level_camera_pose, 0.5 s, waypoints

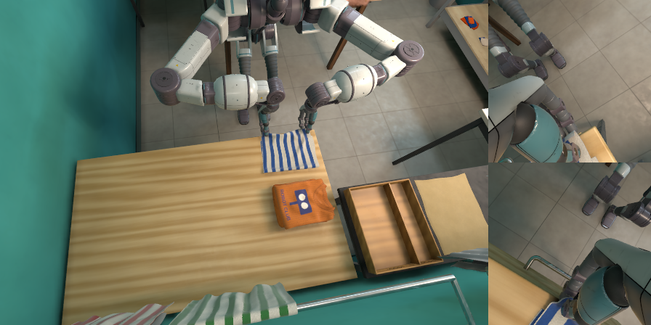R 141 1018 528, 10 72 -69, -12 69 71, 0, tips 20 49 153, 31 64 155, 6 69 152. L 360 1023 557, 9 83 -55, 13 -55 -82, 14, tips 21 -40 154, 30 -74 155, 6 -75 154. Base. Camera 1814, 3 94 33, 100 -3 0
R535754382510572431488569571000t500500500i500500500m500500500 L590756389509583445513445418014t500500500i500500500m500500500 B500500500

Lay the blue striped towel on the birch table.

Rt502517494i499486494 L590756389509585448514447416013t500499500m500501500
